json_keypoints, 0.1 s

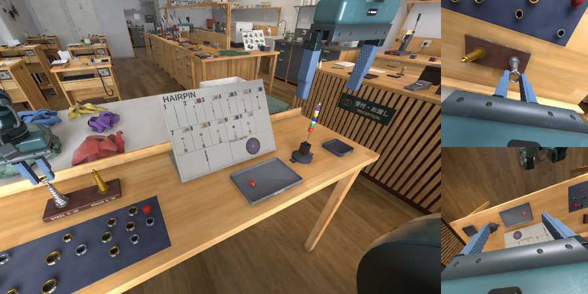R 347 -332 371, 0 0 -100, 0 100 0, 110. L 606 283 126, 0 1 -100, -15 99 1, 22. Base. Camera 111 -32 476, 76 -29 -59, -36 -93 0
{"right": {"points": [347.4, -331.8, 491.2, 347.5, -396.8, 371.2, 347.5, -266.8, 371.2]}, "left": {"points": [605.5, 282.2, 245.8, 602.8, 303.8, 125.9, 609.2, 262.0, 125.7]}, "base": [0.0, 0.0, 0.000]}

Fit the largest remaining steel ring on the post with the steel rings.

{"right": {"points": [347.6, -331.7, 491.1, 347.7, -396.8, 371.1, 347.6, -266.8, 371.0]}, "left": {"points": [605.4, 282.0, 217.8, 603.4, 299.5, 97.9, 608.5, 266.2, 97.7]}, "base": [-0.1, 0.2, 0.000]}
